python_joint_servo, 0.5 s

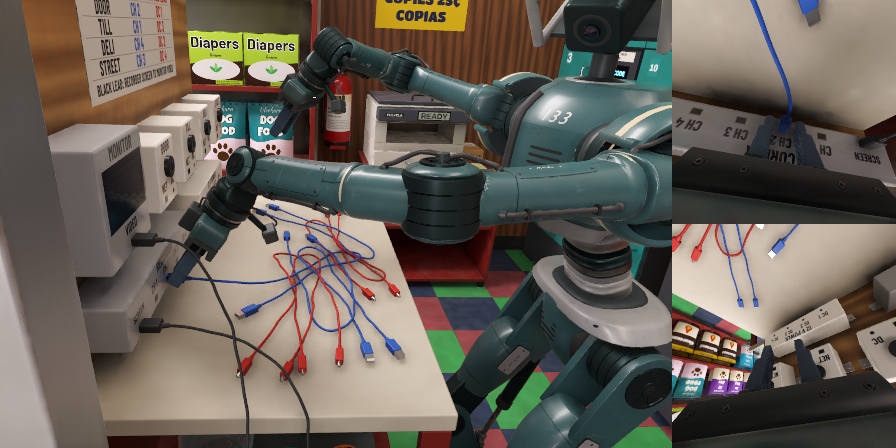R joints 106 48 -88 101 -111 94 -104, 555 -268 247, 51 -25 -82, 43 90 0, 30. L joints 88 14 -95 59 -116 61 -127, 700 85 86, 57 0 -82, 1 100 0, 29. Torso joints 400. Base. Camera 509 766 456, -8 -92 -38, -100 7 4
right.servo_j([1.849, 0.835, -1.542, 1.766, -1.934, 1.639, -1.817])
right.gripper.move(0.030)
left.servo_j([1.543, 0.241, -1.662, 1.028, -2.024, 1.063, -2.215])
left.gripper.move(0.029)
torso.move(0.400)
base.move(0.000, 0.000, 0.000)

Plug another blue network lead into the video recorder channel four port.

right.servo_j([1.728, 0.716, -1.620, 1.725, -2.037, 1.729, -1.406])
left.servo_j([1.596, 0.341, -1.661, 1.242, -2.037, 1.141, -2.119])
